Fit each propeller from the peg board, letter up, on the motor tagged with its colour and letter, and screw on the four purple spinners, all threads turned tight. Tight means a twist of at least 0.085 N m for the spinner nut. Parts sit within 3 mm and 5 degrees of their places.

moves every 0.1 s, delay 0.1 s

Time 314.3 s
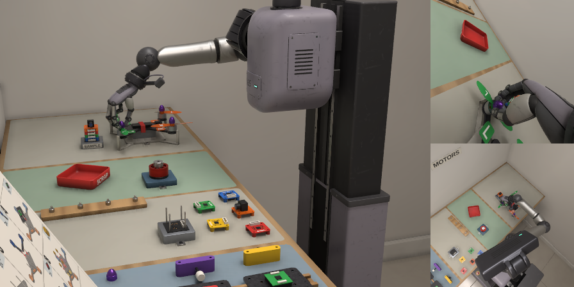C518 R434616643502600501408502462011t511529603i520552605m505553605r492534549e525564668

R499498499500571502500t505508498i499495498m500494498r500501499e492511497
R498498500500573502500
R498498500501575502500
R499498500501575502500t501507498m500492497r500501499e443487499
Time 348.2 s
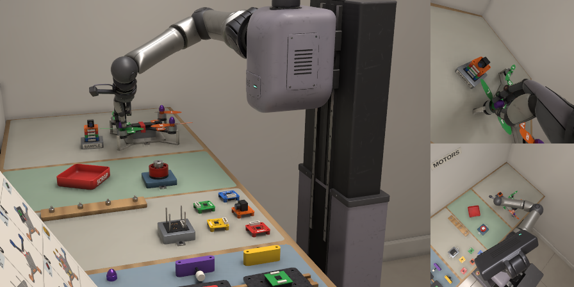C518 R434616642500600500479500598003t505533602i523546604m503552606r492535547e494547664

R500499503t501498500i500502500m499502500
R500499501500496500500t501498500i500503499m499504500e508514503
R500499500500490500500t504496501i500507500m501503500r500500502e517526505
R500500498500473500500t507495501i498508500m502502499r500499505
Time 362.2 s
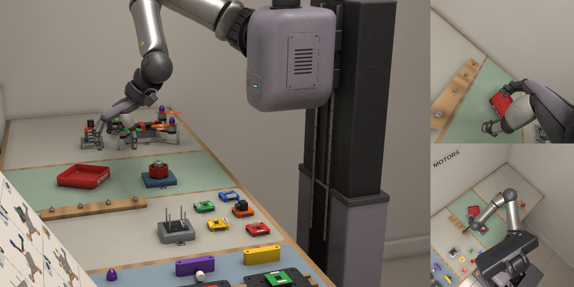C518 R445604558500600500400500505063t513502604i520577605m505577605r492534555e462517619

R509500439500466500500
R511500431500462500500
R511500430500461500500
R511499429499461500500
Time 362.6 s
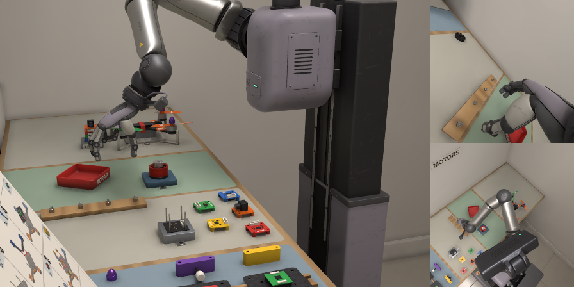C518 R447604540501600501404501471063t513502604i520577605m505577605r492534555e460516610

R511499429499461500500e497506461
R511499428499461500500
R511499427499462501500
R512499426499463500500
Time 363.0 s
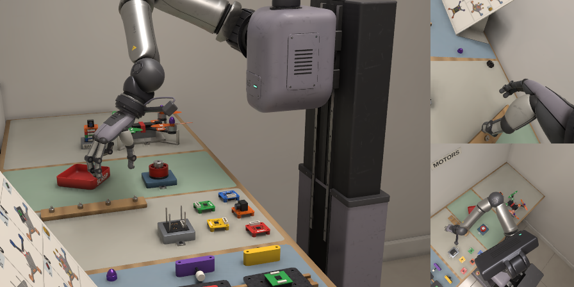C518 R450604518501600501425501434063t513502604i520577605m505577605r492534555e459517597

R512499426499464500500
R512499425499465500500e509512447
R511499423499467500500e508523448
R511500422499469500500e506539451
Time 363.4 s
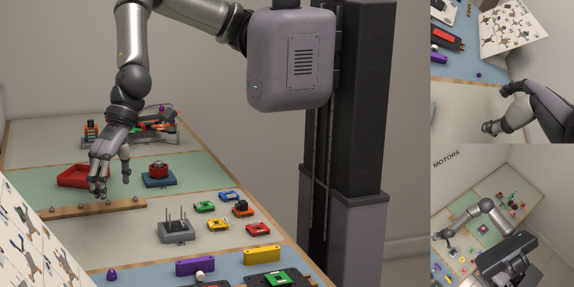C518 R453604495501600501456502410063t513502604i520577605m505577605r492534555e461519581

R511511425498471500500e506555452
R510524432498474500500e509569454
R508539448499478500500
R506548466499483500500
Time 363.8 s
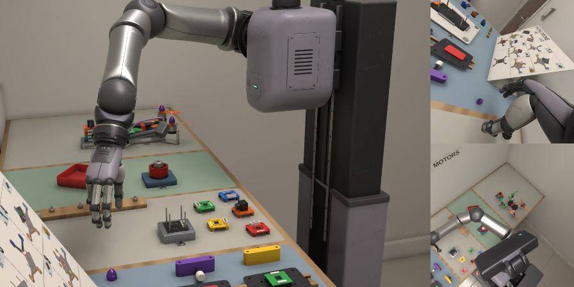C518 R456608472500600501485501401063t513502604i520577605m505577605r492534555e462534566

R504543482499489500500
R502532493499494500500
R501518498
R501510500
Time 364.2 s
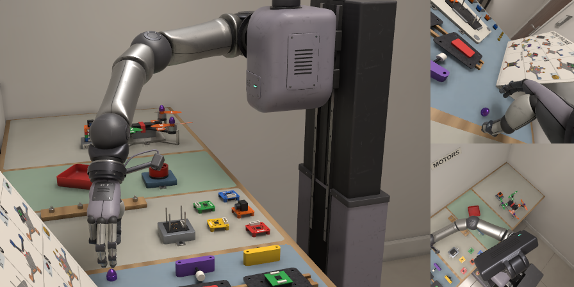C518 R457620465500600500498500400063t513502604i520577605m505577605r492534555e466551558

hold
hold
hold
hold
hold
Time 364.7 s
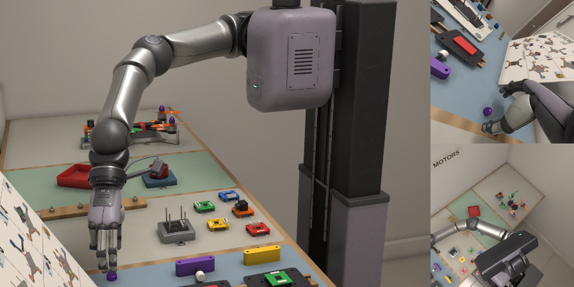C518 R457622465500600500498500400063t513502604i520577605m505577605r492534555e467553558

hold
hold
R501499501
hold
hold
R501499501
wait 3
R499506500t500509500i500490500m500492500
R497512500t500513500i500487500m500488500
R496518500t500512500i500487500m500488500
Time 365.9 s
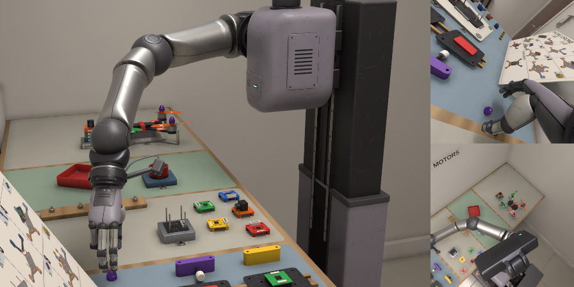C518 R457622466500600500498500400059t513503604i520575605m505576605r492534555e467553558

R496520500t500511500i500488500m500488500
R498519500t500510500i500488500m500488500
R500515500t500509500i500489500m500487500
Rt500510500i500495500m500494500
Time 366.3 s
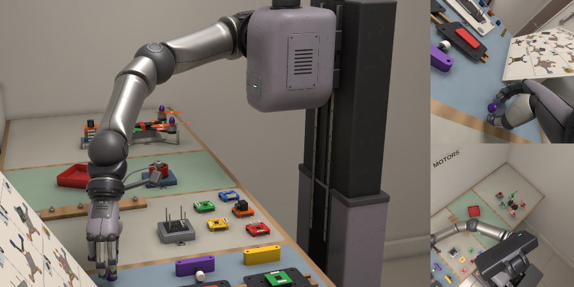C518 R456628466500600500498500400028t513518605i520558605m505559606r492534555e468558557

R500504501t500504500i500496500m500495500
Rt500504500
Rt500505498i499497499m500496498
R501500500t502517494i498492497m500492496r500500498
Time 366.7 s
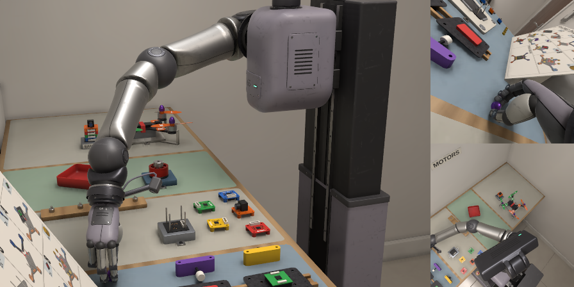C518 R456631466500600500498500400014t513525605i520552605m505552606r492534555e469559556

R501498500t503525489i498488495m499488494
R501487500t502522491i498489496m499490495r500500497
R501472502m500489495e490483507
R499451508500501500500r500500498
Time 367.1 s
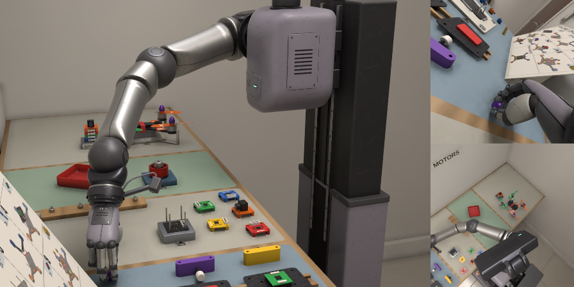C518 R456630466500600500498500400009t513529604i520551605m504550605r492534553e469559556

R498435517500502500500t501519493m500490496r500500498
R495427531500503500500t501517494i499490497m499491496r500500498
R494431545501504500500t501514495i499492498m499492497r500500498
R492446561501505500500t500512496i499494498m500494497r500500498e479443561
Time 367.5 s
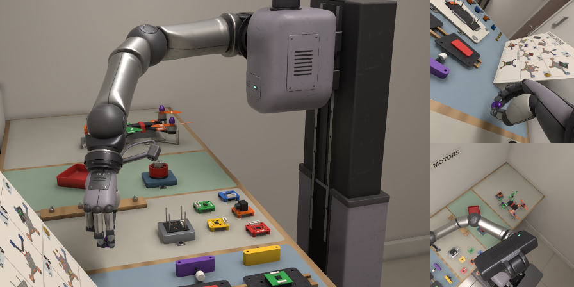C518 R455613470500600500496500400010t513528604i520550605m505550605r492534551e463545563

R490464574500506500500t500510497i499495498m500495498r500501498e482452571
R489480583500506500500t500508498i499496498m500496498e486463577
R488491588500506499500t500507498r500501499e491473580
R488496589500506499500t500508498r500501499e497481581
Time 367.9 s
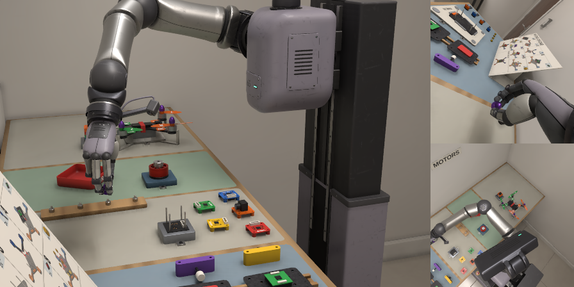C518 R452599490499600500490500400011t513527604i520550605m505550605r492534548e457528583

R488499589501506499500t500511497i499495499m500495498e503488583
R488500589501506499500t501514495i499494498m500494497r500501499e510494584
R488500589501505500500i499493498e517500586
R488500588500505500500t501513496m500493498e524507586
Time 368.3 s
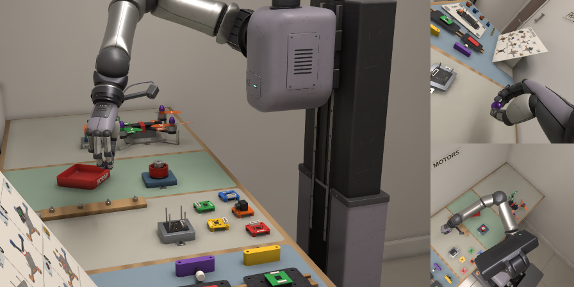C518 R447598518500600500484500401010t512527604i520550605m505550605r492536547e457523609

R489501585500504500500e529516582
R491501573
R493501557501502499500t501512496
R496501536t500510497i499495498m500495497
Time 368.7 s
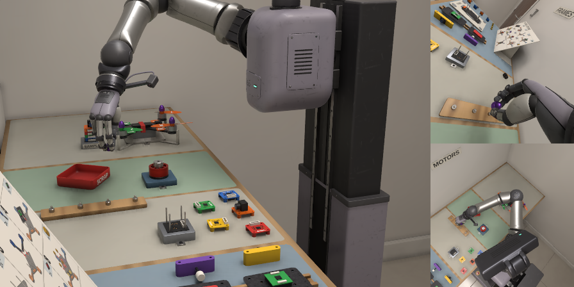C518 R444598545500600499479499402010t513527604i520550605m505550606r492536547e465526635

Rt500508498i499496499m500496498
Rt500507498
hold
hold
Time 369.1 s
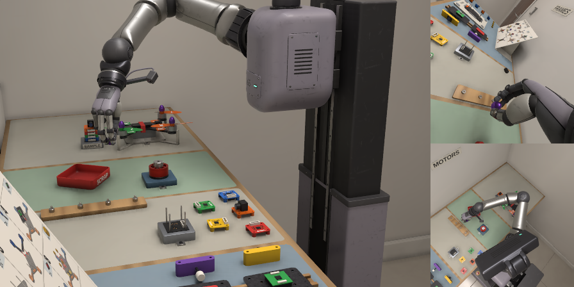C518 R443598554500600500478500402011t512527604i520550605m505550605r492536547e470529642

Rt501507498i499497499m500497499
Rr500500501
hold
hold
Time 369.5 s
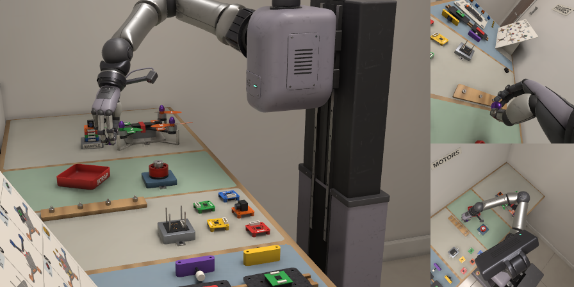C518 R443598554500600500478500402011t513527604i520550605m505550606r492536547e470529643

R500500498
hold
Rt500508498i499496499m500496498
hold
Rr500500499
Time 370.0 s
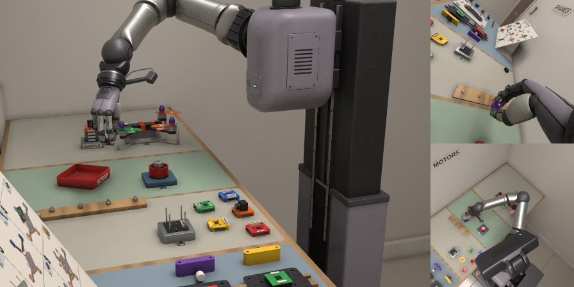C518 R442598554500600500478500402011t513527604i520551605m505550605r492536548e470529642

hold
hold
B500496500
Rt500507498r500500501 B500485500
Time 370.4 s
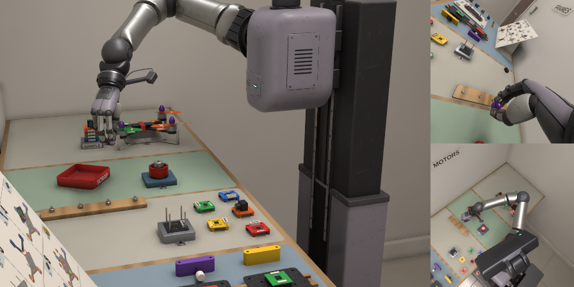C518 R442598554500600500478500402011t512527604i520550605m505550605r492536547e470529642

Rm500497499 B500470500
B500456500
B500447500
B500442500
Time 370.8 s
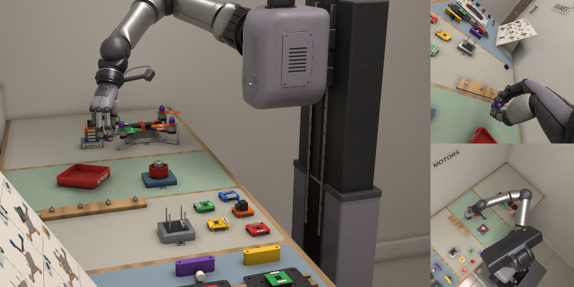C518 R439598564500600501478501402011t512527604i520550605m505550605r492536548e466529653

B500443500
B500449500
Rt501506499 B500460500
B500474500
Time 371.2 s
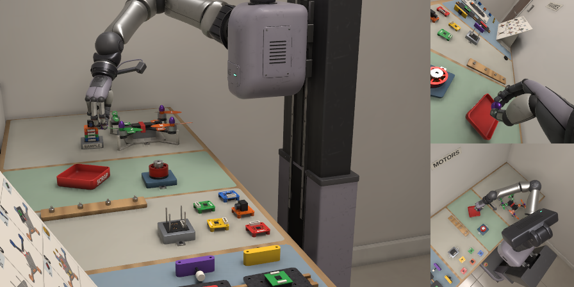C518 R432598588501600500478500402011t512527604i520550605m505551605r492536548e459529676

Rr500499501 B500489500
R502499496t501505498i500497499
Rt500504499i500498499m500498499r500499501
Rt500503499r500500502
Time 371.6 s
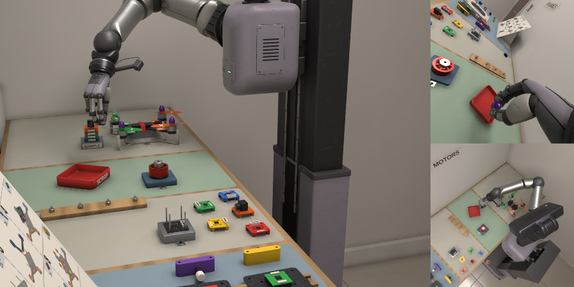C518 R430598594500600500478500402012t513526605i520550605m505550605r492535548e457529682

Rt500505498r500500502
Rt501509498i499496499m500497499r500500501
Rt501511497i499495499m500495498r500500499
Rt501515495i498493497m500493497r500500498
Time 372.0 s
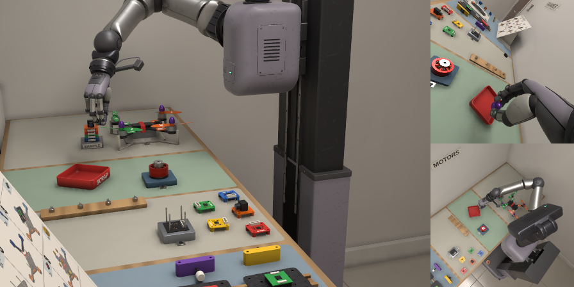C518 R430598594500600500478500402011t513526604i520550605m505550605r492535550e457529682

Rt501513495i498493497
Rt501511497i499494498m499494498r500501498
hold
Rt501513496i499493498m499493497
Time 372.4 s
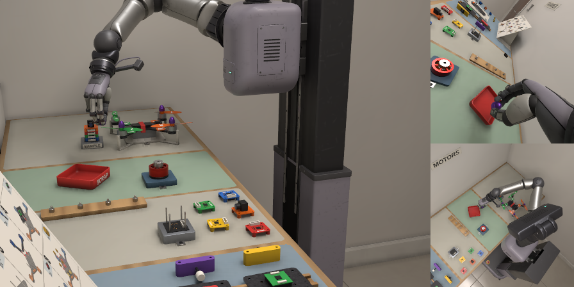C518 R430598594500600500478500402010t513527604i520550605m505550605r492535548e457529682

Rt501512496m500494497
Rt501510497i499495498m500495498
R500499506500498500500t501508498i499496499m500496499
R499499517500496500500m500497499
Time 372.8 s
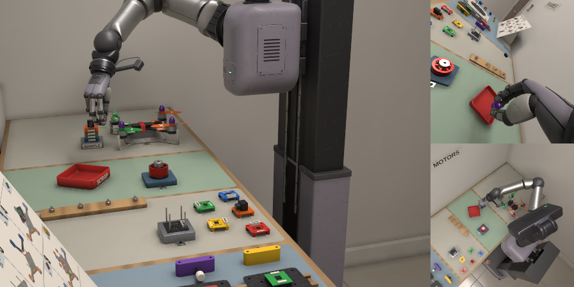C518 R430598594500600500478500402010t513527604i520550605m505550605r492536547e457529682

R497499534500490500500t500507498
R496500550500483500500t500506499i499496499
R495500561500476500500t500505499i500497499m500498499r500500501
R495500566500471500500t500504499
